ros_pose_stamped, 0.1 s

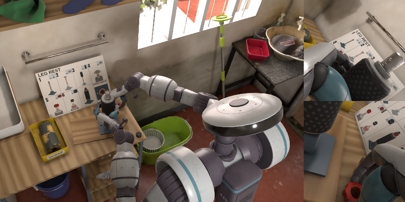R 834 37 821, 0 0 -100, 51 86 0, 38, tips 21 27 153, 30 86 154, 6 86 154. L 727 150 996, 83 -54 -15, -55 -84 1, 70, tips 28 -10 153, 32 -100 155, 7 -102 154. Base. Camera -284 594 2348, 52 -39 -76, -52 -85 8
right_pose: {position: {x: 0.8336, y: 0.0365, z: 0.8206}, orientation: {x: -0.266, y: -0.964, z: -0.001, w: 0.000}}
right_gripper: {position: 0.0381}
right_thumb: {thumb_x: 0.0214, thumb_y: 0.0274, thumb_z: 0.1528}
right_index: {index_x: 0.0298, index_y: 0.0856, index_z: 0.1541}
right_middle: {middle_x: 0.0055, middle_y: 0.0862, middle_z: 0.1542}
left_pose: {position: {x: 0.7273, y: 0.1501, z: 0.9960}, orientation: {x: 0.728, y: -0.216, z: 0.622, w: 0.188}}
left_gripper: {position: 0.0702}
left_thumb: {thumb_x: 0.0276, thumb_y: -0.0102, thumb_z: 0.1534}
left_index: {index_x: 0.0318, index_y: -0.0999, index_z: 0.1546}
left_middle: {middle_x: 0.0069, middle_y: -0.1017, middle_z: 0.1543}
base: {forward: 0.0000, left: 0.0000, turn_left: 0.000}

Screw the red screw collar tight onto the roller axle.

right_pose: {position: {x: 0.8346, y: 0.0366, z: 0.8241}, orientation: {x: -0.266, y: -0.964, z: 0.000, w: 0.001}}
right_gripper: {position: 0.0231}
right_thumb: {thumb_x: 0.0246, thumb_y: 0.0641, thumb_z: 0.1419}
right_index: {index_x: 0.0290, index_y: 0.0616, index_z: 0.1472}
right_middle: {middle_x: 0.0067, middle_y: 0.0722, middle_z: 0.1502}
left_pose: {position: {x: 0.7276, y: 0.1503, z: 0.9860}, orientation: {x: 0.733, y: -0.213, z: 0.617, w: 0.190}}
left_gripper: {position: 0.0554}
left_thumb: {thumb_x: 0.0238, thumb_y: -0.0486, thumb_z: 0.1473}
left_index: {index_x: 0.0291, index_y: -0.0746, index_z: 0.1497}
left_middle: {middle_x: 0.0066, middle_y: -0.0876, middle_z: 0.1522}
base: {forward: 0.0000, left: -0.0001, turn_left: 0.000}
